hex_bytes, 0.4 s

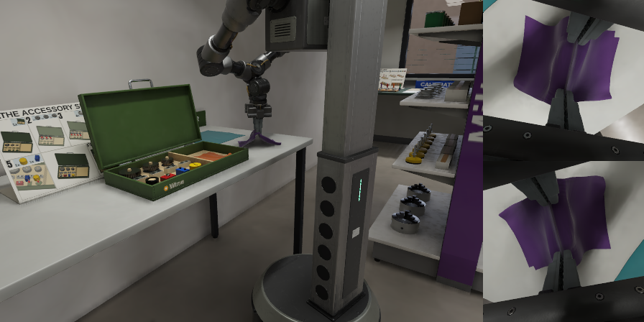R 69 313 1565, 1 99 -14, -100 0 -9, 3. L 77 312 1476, -1 99 15, 100 0 8, 2. Base. Camera 391, -1 30 95, 100 2 0

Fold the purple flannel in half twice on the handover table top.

7F97FE823800800800FC67F97FF825800800800FFF800800800
